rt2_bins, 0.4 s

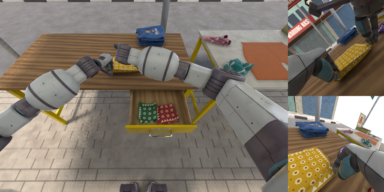R 802 27 867, 25 8 -96, 55 -83 7, 0, tips 22 54 151, 31 65 153, 6 66 153. L 790 230 870, 35 2 -94, -92 17 -34, 0, tips 20 -51 154, 29 -64 155, 6 -60 154. Base. Head 0 56. Camera 197 0 1407, 56 0 -83, 0 -100 0

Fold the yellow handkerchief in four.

0 128 128 128 128 128 128 255 128 128 128 128 128 128 128 128 128 128 128 128 128 128 128 255 128 128 128 128 128 128 128 128 128 128 128 128 128 128
